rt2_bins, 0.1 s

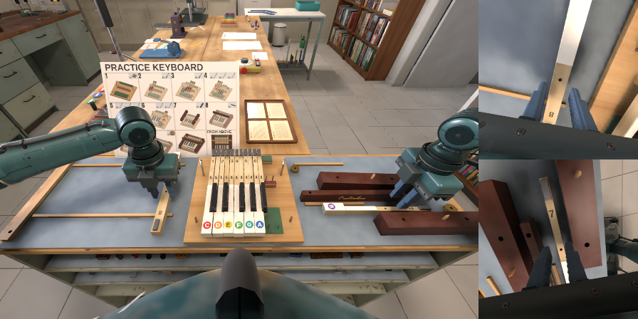R 396 -392 70, 0 0 -100, -100 0 0, 21. L 426 197 53, 0 1 -100, 3 -100 -1, 33. Base. Head 0 45. Camera 111 0 487, 71 0 -70, 0 -100 0

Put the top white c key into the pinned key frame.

0 128 128 128 128 128 128 206 128 128 124 128 128 128 177 128 128 128 128 128
